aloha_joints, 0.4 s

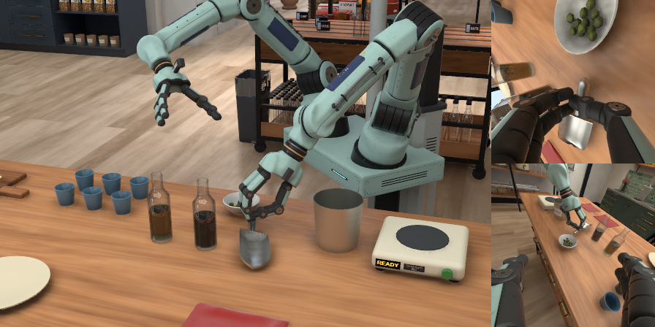R joints -24 43 -24 74 30 90 -58, 658 68 209, -8 84 -53, 96 20 19, 152, tips 0 -92 176, 15 90 178, -15 90 178. L joints 49 19 31 113 -41 16 -9, 639 437 53, 59 -5 -80, -79 14 -60, 0, tips 0 4 171, 15 -8 173, -15 -8 174. Torso joints 461. Camera 1265 1777 804, -38 -84 -38, -91 42 -2
[0.855, 0.328, 0.543, 1.968, -0.717, 0.277, -0.157, 0.00, 0.000, 0.004, 0.171, 0.015, -0.008, 0.173, -0.015, -0.008, 0.174, -0.425, 0.758, -0.413, 1.295, 0.522, 1.578, -1.006, 1.00, 0.000, -0.092, 0.176, 0.015, 0.090, 0.178, -0.015, 0.090, 0.178, 0.461]

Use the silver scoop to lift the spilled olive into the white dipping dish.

[0.811, 0.340, 0.479, 1.987, -0.765, 0.222, -0.090, 0.00, 0.000, 0.009, 0.177, 0.015, -0.012, 0.179, -0.015, -0.011, 0.178, -0.425, 0.759, -0.413, 1.293, 0.521, 1.580, -1.005, 1.00, 0.000, -0.092, 0.176, 0.015, 0.090, 0.178, -0.015, 0.090, 0.178, 0.461]
